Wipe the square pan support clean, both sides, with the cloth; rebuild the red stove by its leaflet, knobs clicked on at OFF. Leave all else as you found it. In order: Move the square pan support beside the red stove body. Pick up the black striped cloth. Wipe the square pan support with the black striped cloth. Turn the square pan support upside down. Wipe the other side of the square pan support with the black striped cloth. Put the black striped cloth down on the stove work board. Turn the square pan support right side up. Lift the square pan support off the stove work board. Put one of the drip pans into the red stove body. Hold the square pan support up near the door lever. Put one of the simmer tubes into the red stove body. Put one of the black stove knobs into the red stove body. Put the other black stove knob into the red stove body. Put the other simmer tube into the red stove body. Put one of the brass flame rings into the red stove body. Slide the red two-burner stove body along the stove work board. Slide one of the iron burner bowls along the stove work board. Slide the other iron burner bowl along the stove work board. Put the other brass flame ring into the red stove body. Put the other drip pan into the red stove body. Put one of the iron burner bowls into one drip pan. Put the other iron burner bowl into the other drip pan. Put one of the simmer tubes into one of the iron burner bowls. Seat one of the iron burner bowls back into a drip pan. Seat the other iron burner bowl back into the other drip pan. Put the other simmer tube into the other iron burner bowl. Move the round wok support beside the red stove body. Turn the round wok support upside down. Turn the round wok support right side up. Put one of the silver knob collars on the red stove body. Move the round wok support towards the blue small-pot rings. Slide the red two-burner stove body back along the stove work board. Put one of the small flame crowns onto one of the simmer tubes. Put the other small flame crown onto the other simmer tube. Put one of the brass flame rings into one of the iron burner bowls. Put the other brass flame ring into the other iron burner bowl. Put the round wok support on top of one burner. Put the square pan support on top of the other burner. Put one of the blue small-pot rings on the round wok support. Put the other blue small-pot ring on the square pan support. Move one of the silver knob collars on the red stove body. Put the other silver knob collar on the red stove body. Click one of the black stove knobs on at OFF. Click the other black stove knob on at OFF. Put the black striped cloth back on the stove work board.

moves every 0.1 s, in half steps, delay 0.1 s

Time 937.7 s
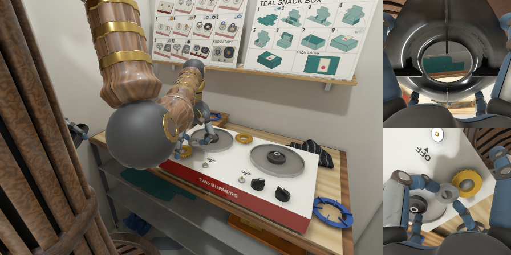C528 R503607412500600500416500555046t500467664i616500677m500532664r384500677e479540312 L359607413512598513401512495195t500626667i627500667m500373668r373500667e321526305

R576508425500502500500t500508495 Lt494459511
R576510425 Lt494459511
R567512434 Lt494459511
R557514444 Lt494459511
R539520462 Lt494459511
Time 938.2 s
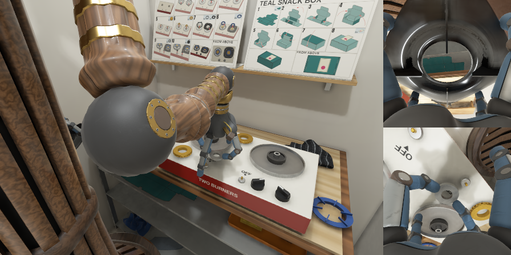C528 R523610392500600501417499556046t500467664i616500677m500532664r384500677e480531299 L359607413512598513401512495195t500626667i627500667m500373668r373500667e321526305

R524524477 Lt494459511
R511522490499502498500 Lt494459511
R501518497 Lt494459511
R496512502 Lt494459511
R498508501 Lt494459511
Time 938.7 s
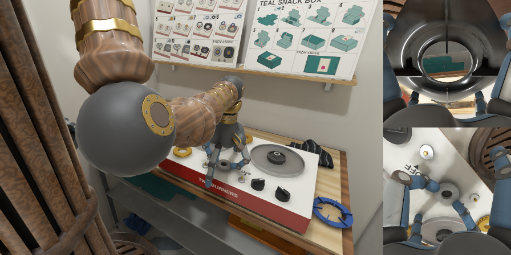C528 R528616388500600501417500556046t500467664i616500677m500532664r384500676e480529296 L359607413512598513401512495195t500626667i627500667m500373668r373500667e321526305

Lt494459511
Lt494459511
Lt494459511
Lt494459511
Lt494459511
Lt494459511
R498500501 Lt494459511
Lt494459511
R499500503t500506496m501490495 Lt494459511
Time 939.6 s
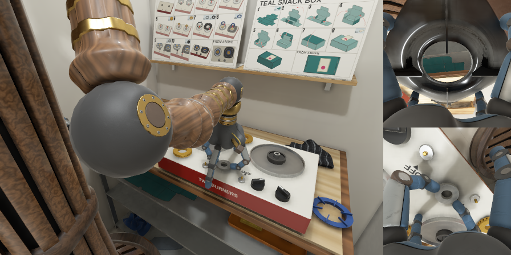C528 R528616387501600502417500556046t500467664i616500677m500532664r383500676e479528296 L359607413512598513401512495195t500626667i627500667m500373668r373500667e321526305

Rt500502498m500496498 Lt494459511r563499512
R498500501t500500501m500501500r499500500 Lt494459511
Rt500498502r499500500 Lt494459511i433498513
Rm500503500r500500499 Lt494459511
Rt500497504m500503500r501500500 Lt494459511
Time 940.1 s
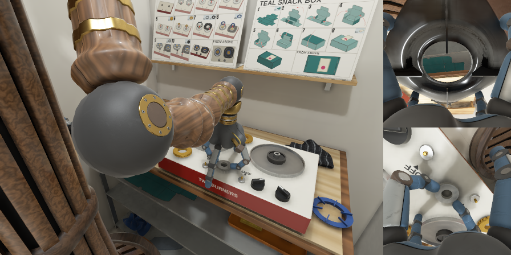C528 R528616387501600501417500556046t500466665i616500677m500532664r383500676e480529296 L359607413512598513401512495195t500626667i627500667m500373667r373500667e321526305

Rt500495507i504500498m500507505r497500499 Lt494459511i433499513
Rt500498503i516500492m500506506r490500495 Lt494459511
Rt500499501i520500488m500504505r482500490 Lt494459511
Rt500500499i519500488r479500487 Lt494459511
Ri515500489m500499500r481500487 Lt494459511
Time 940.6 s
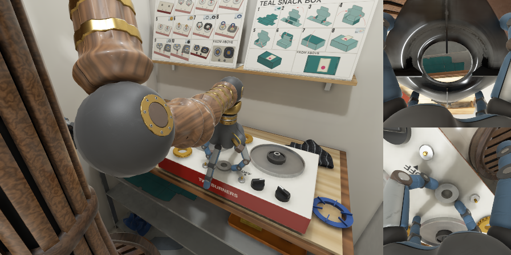C528 R528616387500600500417500556058t500462670i629500670m500540670r373500671e480529296 L359607413512598513401512495195t500626667i627500667m500373667r373500667e321526305

R498492501i510500492 Lt494459511
R498482501i506500495 Lt494459511
R498468501 Lt494459511
R498458501i502500498r498500498 L498498501t494459511
R496452502 Lt494459511
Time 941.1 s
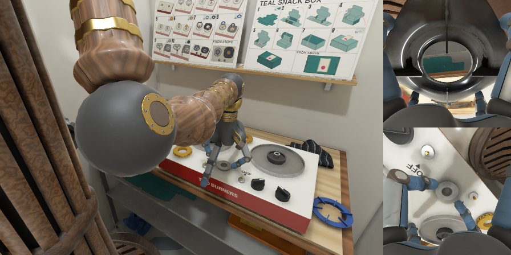C528 R528612387500600500417500556058t500461670i645500658m500539670r356500660e480528296 L359607413512598513401512495195t500626667i627500667m500373667r373500667e321526305

R496452502r497500497 Lt494458511
R498462501 Lt494458511
R499476503 Lt494459511
R499488503 Lt494459511
Lt494459511
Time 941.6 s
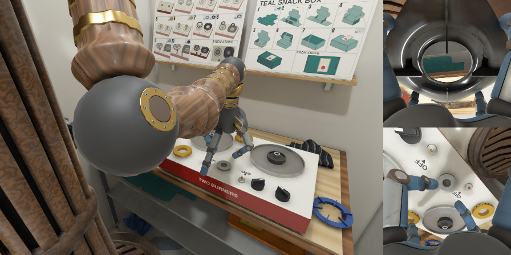C528 R528602387500600500417500556058t500461670i646500657m500539670r356500660e481527294 L359606413512598513401512495195t500626667i627500667m500373667r373500667e321526305

Lt494458511
Lt494458511
Lt494459511
Lt494459511
R496500502 Lt494459511
R496500505 Lt494458511
Lt494458511
Lt494459511
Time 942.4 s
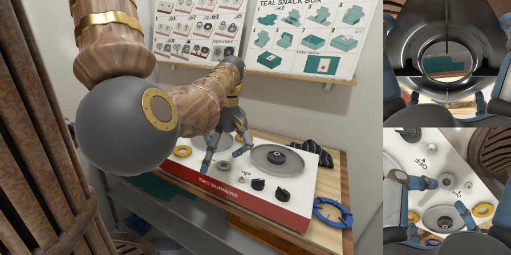C528 R527602388500600500417500556058t500461670i646500657m500539670r356500660e481527295 L359606413512598513401512495195t500626667i627500667m500373667r373500667e321526305

Lt494459511
Lt494459511
Rt500499501i500500501m500501501 Lt494458511
Rt500487507i493500506m500513507r503500503 Lt494458511
Rt500463513i481500514m500536512r516500511 Lt494459511
Rt500448510i471500518m500557509r527500516 Lt494459511
Rt500447501i472500515m500555502r527500514 Lt494458511
Ri481500509m500536497r518500507 Lt494458511
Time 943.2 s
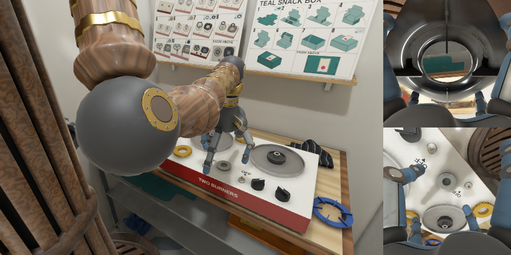C528 R527602388500600500417500556149t500416683i623500673m500584683r378500675e481527295 L359606413512598513401512495195t500626667i627500667m500373667r373500667e321526305

Rt500483496 Lt494458511
Lt494459511
Rm500502499 Lt494459511
Lt494458511
R496498505t500509500i496500500m500497499r504500500 Lt494458511
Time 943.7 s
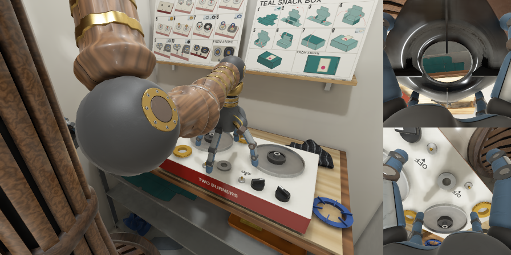C528 R527602388500600500417500556195t500390679i610500679m500609679r390500679e481527295 L359606413512598513401512495195t500626667i627500667m500373667r373500667e321526305

R490498512500502500500t500513500i490500500m500491500r509500500 Lt494458511
R481498525503504501500t500512500i489500500m500488500r511500500 Lt494459511
R467498541504508500500t500507500i489500500m500489500r511500500 Lt494459511
R453498558504514500500t500505500i489500500m500489500r510500500 Lt494458511
R443496574504518500500t500504500i489500500m500489500r510500500 Lt494458511
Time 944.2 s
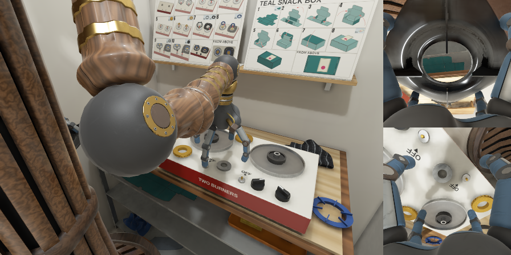C528 R522601395500600502420499560170t500405679i596500679m500595679r404500679e480529297 L359606413512598513401512495195t500626667i627500667m500373667r373500667e321526305

R436496582504518500500t500505500i489500500m500489500r511500500 Lt494458511
R435496585506518499500t500506500i489500500m500489500r511500500 Lt494459511
R435496585506520499500t500507500i489500500m500489500r511500500 Lt494459511
R435498585507520501500t500508500i489500500m500489500r511500500 Lt494458511
R434498586507518501500t500508500i489500500m500489500r511500500 Lt494458511
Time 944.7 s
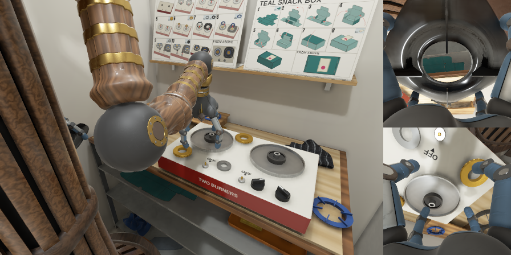C528 R506601417502600508433496574144t500415679i579500679m500578679r421500679e475540311 L359606413512598513401512495195t500626667i627500667m500373667r373500667e321526305

R435496583507518501500t500509500i489500500m500488500r511500500 Lt494458511
R435496583505520502500t500509500i488500500m500488500r511500500 Lt494459511
R431500580504520500500t500509500i488500500m500488500r512500500 Lt494459511
R427502578503520501500t500510500i488500500m500488500r512500500 Lt494458511
R424504575499520503500t500512500i487500500m500488500r513500500 Lt494458511
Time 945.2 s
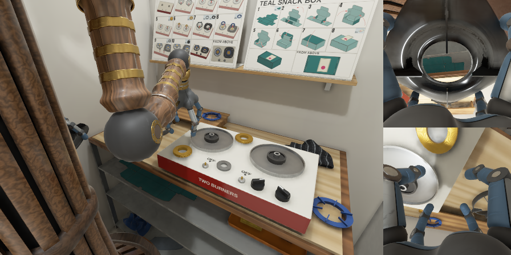C528 R488600440503599512447491585112t500429679i561500679m500561679r438500679e470549329 L359607413512598513401512495195t500626667i627500667m500373667r373500667e321526305

R422506571497522504500t500512500i487500500m500487500r513500500 Lt494458511
R420510568496522502500t500512500i487500500m500487500r513500500 Lt494459511
R418510569496522502500t500512500i487500500m500487500r513500500 Lt494459511
R418508569496522505500t500512500i487500500m500487500r513500500 Lt494458511
R417508567496522505500t500513499i486500499m500487499r514500499 Lt494458511
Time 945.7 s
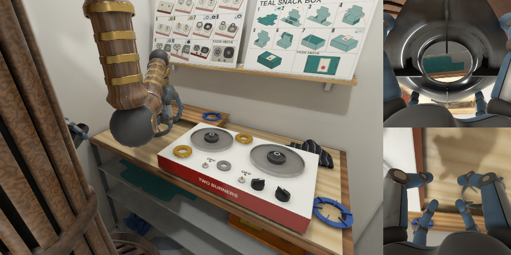C528 R466603459503600508467493594073t500448679i542500680m500541679r457500680e464555350 L359607413512598513401512495195t500626667i627500667m500373667r373500667e321526305

R419510566495522503500t500513499i486500499m500487499r514500499 Lt494458511
R419510566495522503500t500512500i494500499m500492499r512500499 Lt494459511
R419508566496522505500t500511501i495500500m500495500r505500500 Lt494459511
R420510563497522504500t500511500i496500500m500496500r504500500 Lt494458511
R429514559497520504500t500501499i496500499m500497499r504500499 Lt494458511
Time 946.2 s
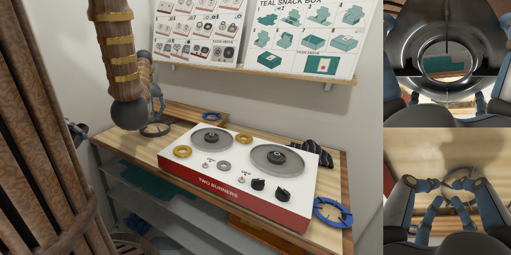C528 R444606478502600502488498599040t500468679i528500679m500527679r473500679e455556373 L359607413512598513401512495195t500626667i627500667m500373667r373500667e321526305

R441518548497516504500t500511494i480500491m500480491r520500491 Lt494458511
R458526533499510503500t500503500i499500500m500499500r501500500 Lt494458511
R474534520501506502500t500501502r495500502 Lt494458511
R488536508t500499503 Lt494459511
R497532499t500505497i492500496m500492496r508500496 Lt494459511
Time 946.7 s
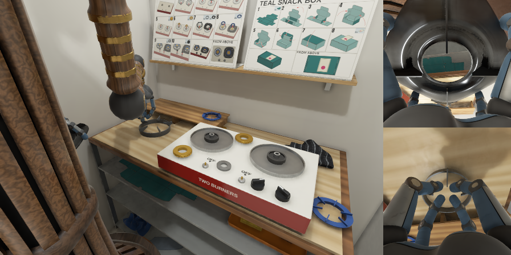C528 R431613488501600500500500600029t500474678i522500678m500522678r478500678e450555387 L359607413512598513401513495195t500626667i627500667m500373667r373500667e321526305

R501522497t500501500i502500501m500502501r498500501 Lt494458511
R502512499i503500501r497500501 Lt494458511
R501506497t500498502m500506503 Lt494458511
Lt494458511
Lt494458511
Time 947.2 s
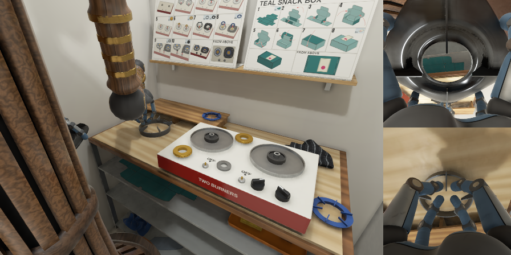C528 R431618488500600500499500600030t500475679i524500678m500524679r476500678e450555386 L359607413512598513401513495195t500626667i627500667m500373667r373500667e321526305

Lt494458511
Lt494458511
Lt494458511
Lt494458511
Lt494458511
R503498496 Lt494459511
Lt494459511
R503498496 Lt494458511
Lt494458511
Lt494458511
Lt494458511
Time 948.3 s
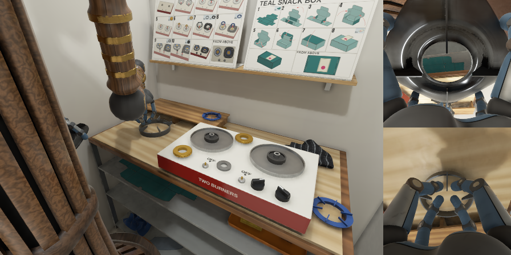C528 R432618488500600500499500600030t500475679i525500679m500525679r475500679e450555386 L359607413512598513401513495195t500626667i627500667m500373667r373500667e321526305

R501504497500502500500 Lt494458511
R501510497 Lt494458511
R502520499 Lt494458511
R502528499498500501500 Lt494458511
R502532499 Lt494458511
R500532500 Lt494458511
